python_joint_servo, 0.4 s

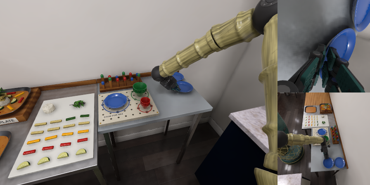R joints 127 21 27 101 -98 -70 46, 823 -310 9, 30 -64 -71, 30 -64 71, 7. Torso joints 565. Base. Head -4 39. Camera 136 -7 546, 77 -5 -63, -7 -100 0
arm.servo_j([2.208, 0.359, 0.477, 1.771, -1.702, -1.226, 0.801])
arm.gripper.move(0.007)
torso.move(0.565)
base.move(0.000, 0.000, 0.000)
head.move(-0.070, 0.681)

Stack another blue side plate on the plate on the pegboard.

arm.servo_j([2.247, 0.358, 0.499, 1.796, -1.684, -1.243, 0.776])
arm.gripper.move(0.000)
torso.move(0.567)
